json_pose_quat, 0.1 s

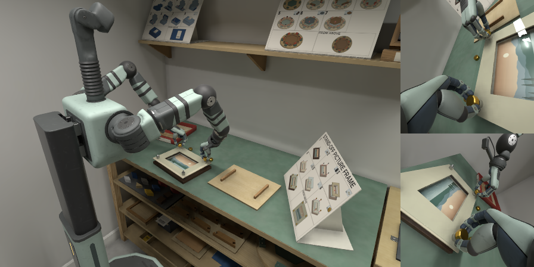R 520 -107 930, 0 0 -100, 15 99 0, 19, tips 12 22 104, 20 54 105, 5 54 106, -9 36 47. L 522 108 930, 0 1 -100, -79 61 1, 19, tips 14 -23 104, 19 -54 104, 5 -55 104, -9 -36 47. Base. Camera -276 -909 1617, 62 65 -43, 72 -69 -1
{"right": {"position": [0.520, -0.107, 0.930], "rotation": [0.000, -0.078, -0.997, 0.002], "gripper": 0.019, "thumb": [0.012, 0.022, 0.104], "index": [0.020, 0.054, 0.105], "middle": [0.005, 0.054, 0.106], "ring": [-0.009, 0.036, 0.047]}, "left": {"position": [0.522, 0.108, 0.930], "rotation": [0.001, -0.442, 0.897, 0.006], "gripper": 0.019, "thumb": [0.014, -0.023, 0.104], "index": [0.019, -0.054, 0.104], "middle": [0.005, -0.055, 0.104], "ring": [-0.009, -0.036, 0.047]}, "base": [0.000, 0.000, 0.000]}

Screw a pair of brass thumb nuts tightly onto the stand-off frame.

{"right": {"position": [0.520, -0.105, 0.930], "rotation": [0.001, -0.309, -0.951, -0.003], "gripper": 0.004, "thumb": [0.014, 0.031, 0.102], "index": [0.019, 0.051, 0.104], "middle": [0.005, 0.050, 0.104]}, "left": {"position": [0.524, 0.109, 0.930], "rotation": [0.002, -0.218, 0.976, 0.006], "gripper": 0.004, "thumb": [0.014, -0.039, 0.099], "index": [0.019, -0.049, 0.103], "middle": [0.005, -0.049, 0.103], "ring": [-0.009, -0.035, 0.047]}}
